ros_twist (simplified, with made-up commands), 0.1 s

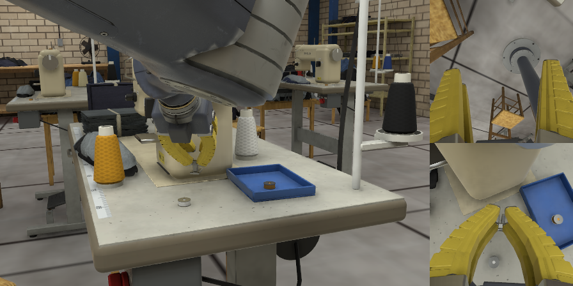R 833 37 900, 62 28 -73, 41 -91 0, 5. L 473 234 1120, 0 0 -100, 0 -100 0, 110. Camera 177 -462 1094, 80 56 -20, 57 -82 -2

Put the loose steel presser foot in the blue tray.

right_twist: {linear: {x: 0.182, y: -0.165, z: -0.003}, angular: {x: 0.03, y: -0.07, z: -0.16}}
right_gripper: {position: 0.000}
left_twist: {linear: {x: 0.000, y: 0.000, z: 0.000}, angular: {x: 0.00, y: 0.00, z: 0.00}}
left_gripper: {position: 0.110}
